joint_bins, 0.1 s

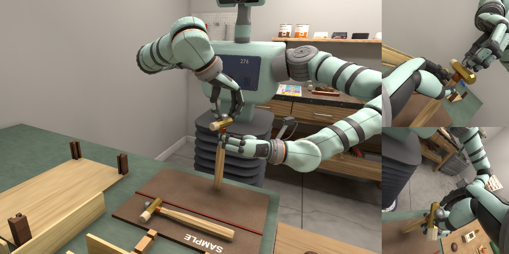R joints 92 18 -57 59 155 -113 -35, 455 75 1094, -4 2 -100, -70 71 5, 27, tips 13 19 104, 20 59 105, 5 59 106. L joints 62 65 -84 104 40 39 95, 457 78 1030, -27 -96 0, -96 27 -12, 10, tips 15 -29 105, 19 -53 105, 5 -50 105. Torso joints 279. Base. Camera 993 224 1260, -85 -39 -35, -42 91 3

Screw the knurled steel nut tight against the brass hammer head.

127 129 128 130 128 128 128 76 128 130 128 128 126 128 128 125 128 128 128 128 128 128 128 128 0 128 128 128 128 128 128 128 128 128 128 128 128 128
